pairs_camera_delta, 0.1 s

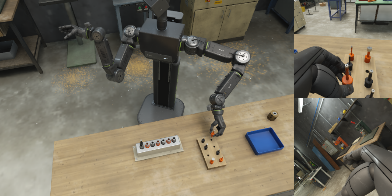R -479 -371 1186, -87 40 -28, -49 -71 51, 81, tips 13 -10 103, 18 89 104, 3 90 105, -11 90 102, -24 88 86. L 388 209 1215, -43 82 38, -67 -57 47, 12, tips 12 -25 104, 21 -49 105, 5 -50 105, -8 -36 47, -18 -35 43. Base. Camera 1209, -4 -61 -79

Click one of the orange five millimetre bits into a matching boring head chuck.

R: position x=+0 y=+0 z=+0 rotation rx=+0.0 ry=+0.1 rz=-0.1 | L: position x=-44 y=-20 z=-35 rotation rx=+0.2 ry=+2.4 rz=+3.2 grip=-12 thumb thumb_x=+2 thumb_y=-15 thumb_z=-4 index index_x=-2 index_y=+9 index_z=-3 middle middle_x=+0 middle_y=+6 middle_z=-2 ring ring_x=+0 ring_y=+0 ring_z=+0 little little_x=+1 little_y=+1 little_z=+1 | base forward=+0 left=+0 turn_left=+0.0
